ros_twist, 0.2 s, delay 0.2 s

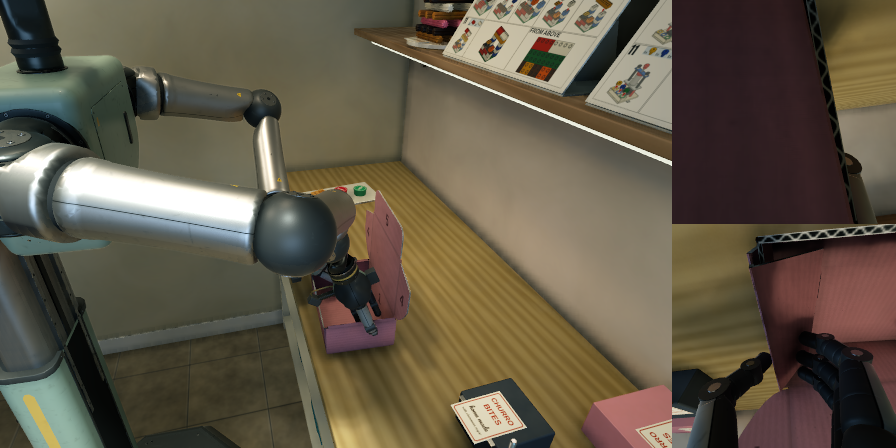R 574 -98 72, 38 -1 -93, 1 100 -1, 27, tips 0 -23 144, 23 26 147, 0 22 146, -23 23 146. L 577 123 66, 86 11 -50, -1 98 19, 6, tips 0 16 144, 23 -11 146, 0 -8 145, -23 3 139. Base. Camera 362 -772 730, 17 85 -50, 98 -20 0

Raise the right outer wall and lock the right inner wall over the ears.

right_twist: {linear: {x: 0.006, y: -0.010, z: 0.024}, angular: {x: -0.02, y: -1.20, z: 0.00}}
right_gripper: {position: 0.022}
right_thumb: {thumb_x: 0.000, thumb_y: 0.009, thumb_z: 0.000}
right_index: {index_x: 0.000, index_y: -0.014, index_z: -0.002}
right_middle: {middle_x: 0.000, middle_y: -0.013, middle_z: 0.000}
right_ring: {ring_x: 0.000, ring_y: -0.016, ring_z: 0.000}
left_twist: {linear: {x: 0.000, y: 0.000, z: 0.000}, angular: {x: 0.00, y: 0.00, z: 0.00}}
left_gripper: {position: 0.000}
left_thumb: {thumb_x: 0.000, thumb_y: 0.000, thumb_z: 0.000}
left_index: {index_x: 0.000, index_y: 0.000, index_z: 0.000}
left_middle: {middle_x: 0.000, middle_y: 0.000, middle_z: 0.000}
left_ring: {ring_x: 0.000, ring_y: 0.000, ring_z: 0.000}
cmd_vel: {linear: {x: 0.000, y: 0.000}, angular: {z: 0.00}}
